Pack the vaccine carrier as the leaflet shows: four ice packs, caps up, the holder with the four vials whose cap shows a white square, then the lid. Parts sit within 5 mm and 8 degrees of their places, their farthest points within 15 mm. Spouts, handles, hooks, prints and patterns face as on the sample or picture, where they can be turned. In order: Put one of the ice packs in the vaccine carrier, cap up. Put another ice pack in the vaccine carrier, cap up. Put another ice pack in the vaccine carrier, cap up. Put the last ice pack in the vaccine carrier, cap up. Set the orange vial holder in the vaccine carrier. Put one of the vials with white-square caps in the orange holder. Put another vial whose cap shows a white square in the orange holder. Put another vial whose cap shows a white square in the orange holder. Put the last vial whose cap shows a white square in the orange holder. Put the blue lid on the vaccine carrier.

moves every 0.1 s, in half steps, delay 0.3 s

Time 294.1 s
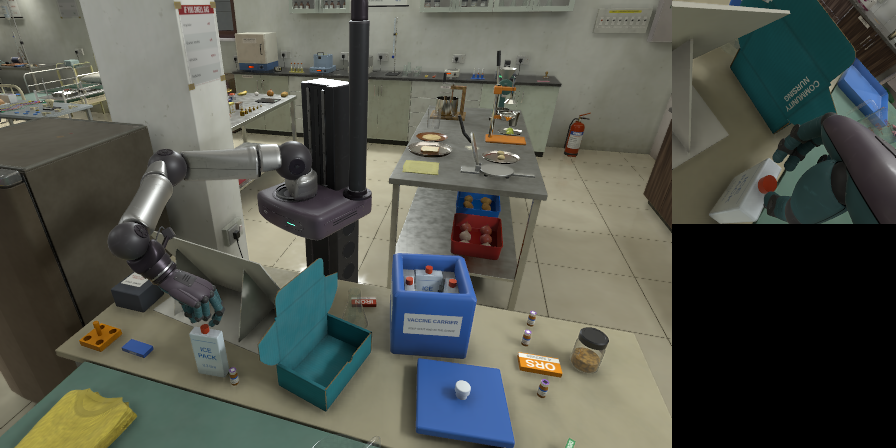C528 R420657431500600500600500491030t515525625i524570625m506569625r490540566l479539560e380599517

R500518503t500506500i500495500m500495500
Rt500505500i500495500m500495500
Rt500505500i500495500m500495500
Rt500503500i499494500m500495500
Rt500500499i499494500m500500499
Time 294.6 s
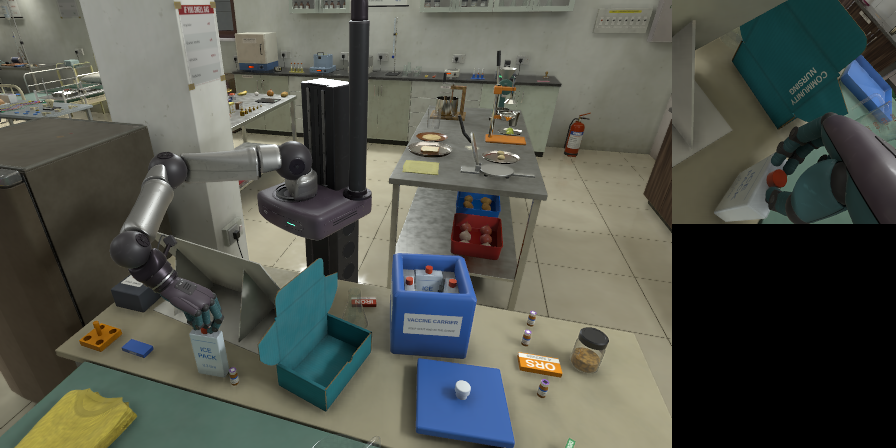C528 R419662431500600500599500490018t515531625i524564625m506564625r490540566l479539560e380600517

Rt500502499i500498500m500498499
Rt501512497i499496498m500495498r500500499l500500499
R500490500t502518494i499494497m500492497r500500497l501500497
R500476500t502519494i499493497m500492497
R501446501r500500497l501501497e500484503
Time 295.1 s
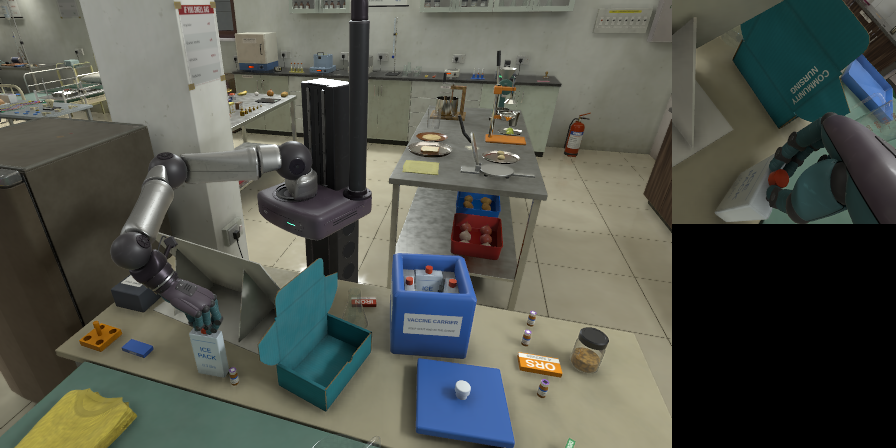C528 R419663431500600500599500490013t515532625i524559626m506561625r490540566l479539560e380600517

R501414501t502519494i498491497m499490496r500500497l501500497e501466504
R506384503t502521493i497490497m499489495l500500498e504450501
R510368504t502523491i497489496m499487494r500500497l500500498
R518360504l500500498
R525358506i498488495r500501497l500501498
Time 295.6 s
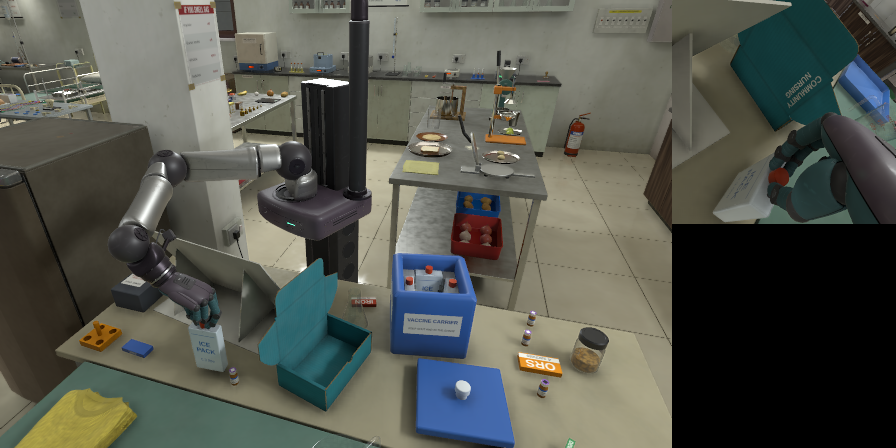C528 R419654431500600500599501490011t515535624i524559625m506561626r490540561l479540555e380596517

R535358507l500501498e517434494
R545362508501498499500
R557366511r500501498l500501499
R568374514
R582382517500498500500
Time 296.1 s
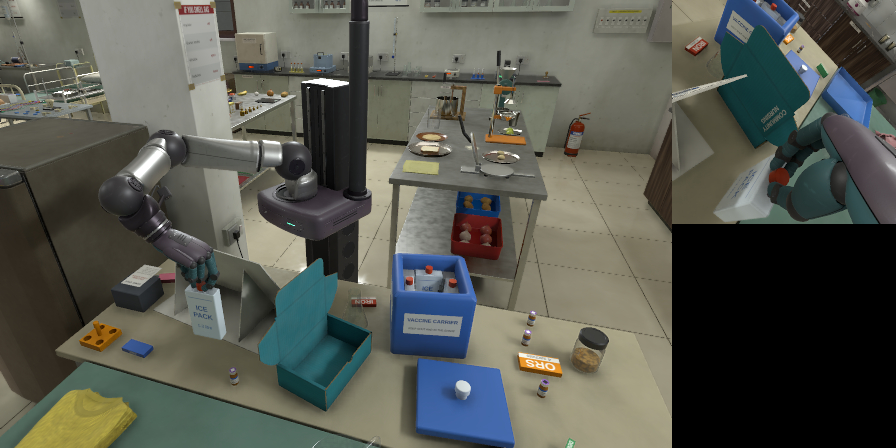C528 R425623432500600500599500490010t515535624i524559625m506561626r490541558l479541552e383581517

R595392518r499502499l500501499e530444484
R606404518500496500500
R615416521
R624430522499496499500
R630444525
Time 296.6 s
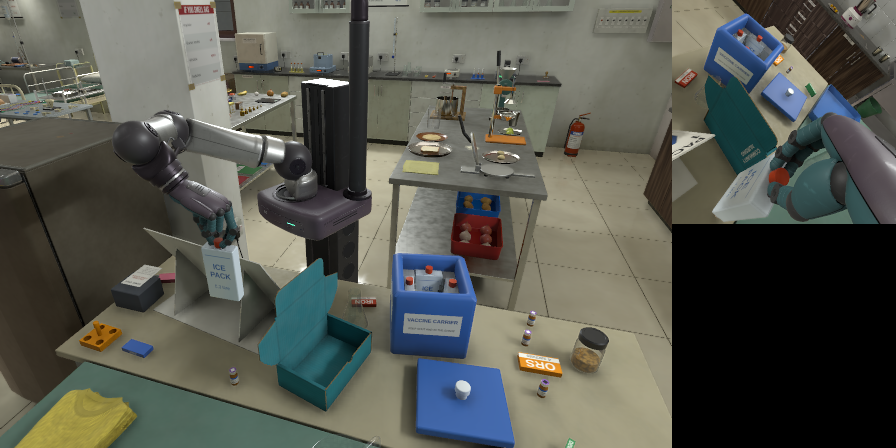C528 R439602434500600501600501491010t515535624i524559625m506560626r490543556l478542551e389569515

R634456527499496499500
R637468527501496499500e540468466
R639480528e542472460
R640488527501496499500
R641498528
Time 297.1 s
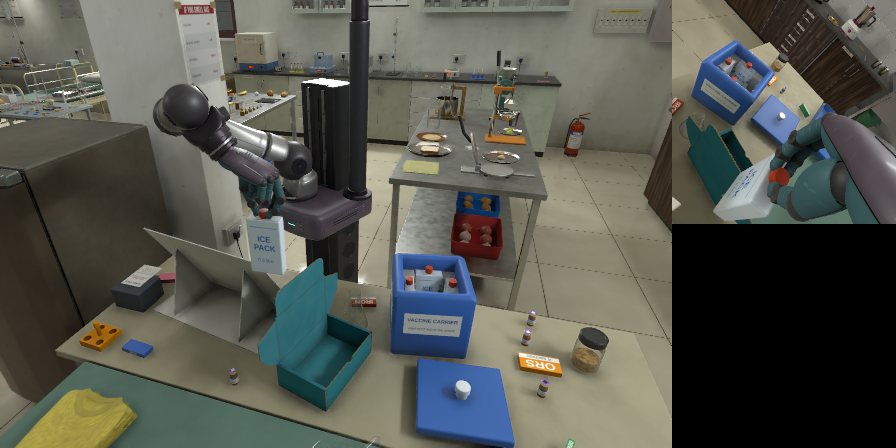C528 R465590438500600500600500494010t515535624i524559625m506561626r490543556l478542551e397559510

R641504528499496499500
R639512528
R637516527499496499500t501522492
R637524527e566484448
R637528527500496500500e572488445
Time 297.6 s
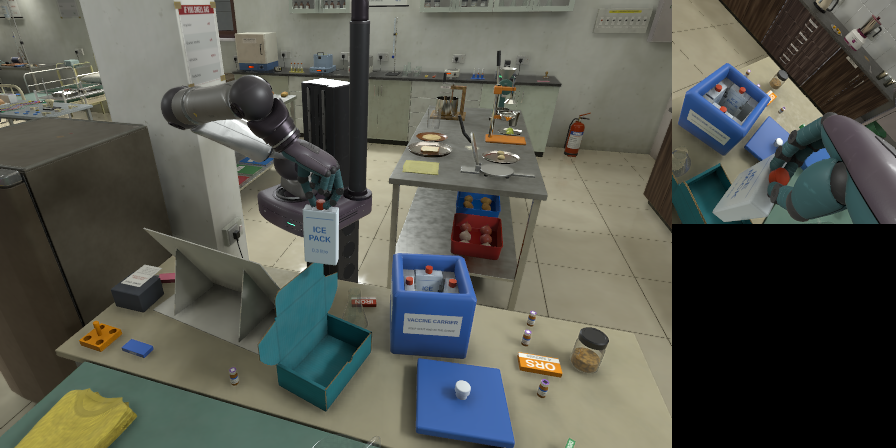C528 R493589442500600501600500496010t515535624i524559625m506561626r490543556l478542551e407553501

R636534528e576492443
R634540527500496500500e582492446
R633544528e586494448
R632550527499496499500
R624554525
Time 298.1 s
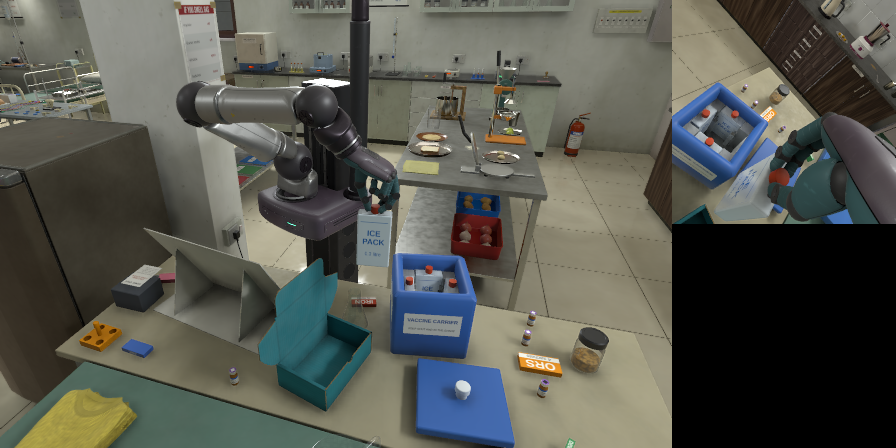C528 R521595446499600502600501499010t515535625i524559625m506560626r490543556l478542551e422550490

R613556523
R592554518499498499500
R565546514
R538534510
hold
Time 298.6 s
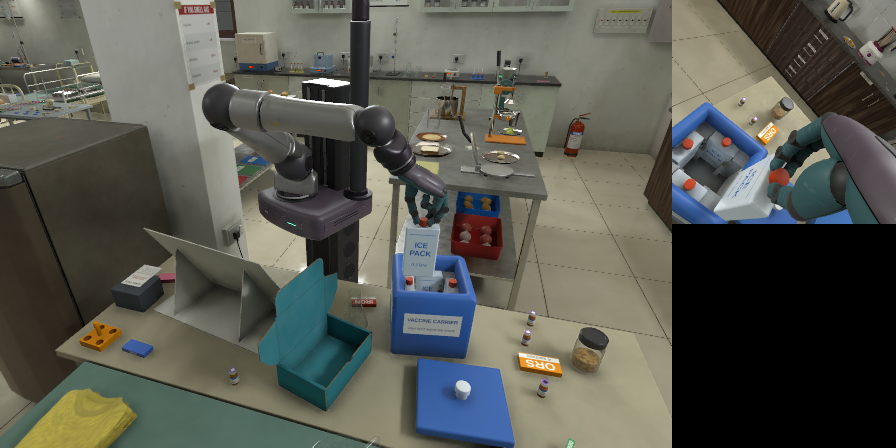C528 R547606450499600502600501501010t515535625i524559625m506560626r490543556l478542551e440550480

hold
R503500503
hold
hold
R500512506499498499500
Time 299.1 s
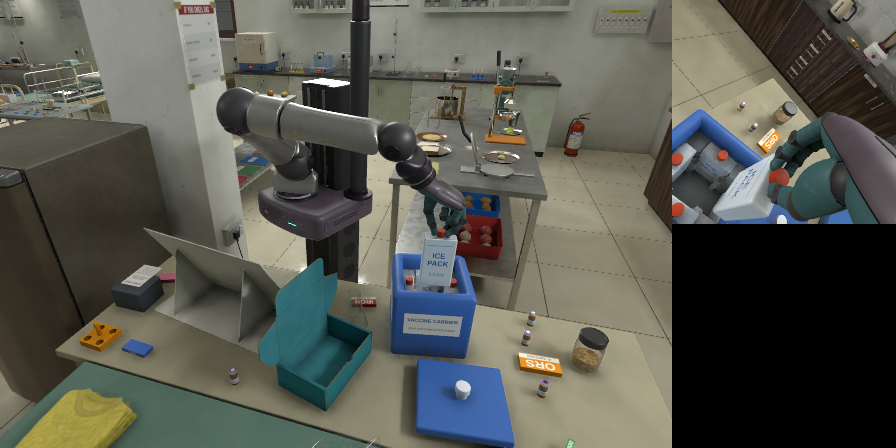C528 R554612452500600501600500502010t515535625i524559625m506560626r490543556l478542551e444552478

R497528508
R497548511496498499500
R496558510496498499500
R499552507
R500542506e501522484
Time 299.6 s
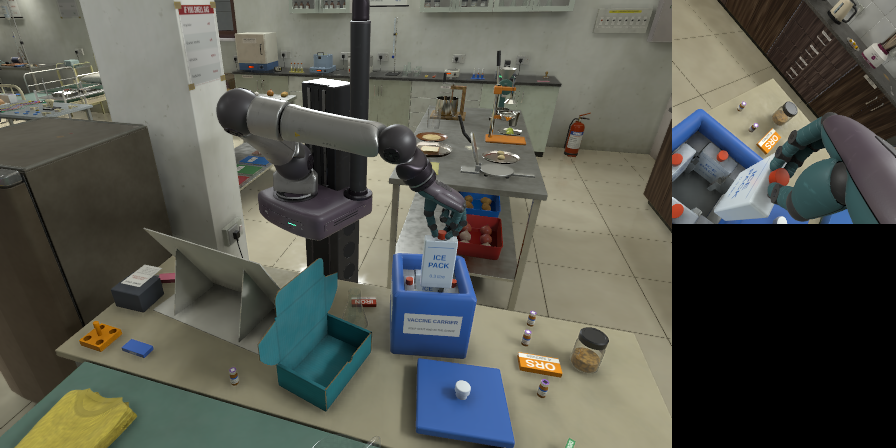C528 R554615452500600501600500502010t515535625i524559625m506560626r490543556l478542551e443553477

R501532504e503520486
R499524504e503516489
R500514503e503508494
Re503504497
R500500503
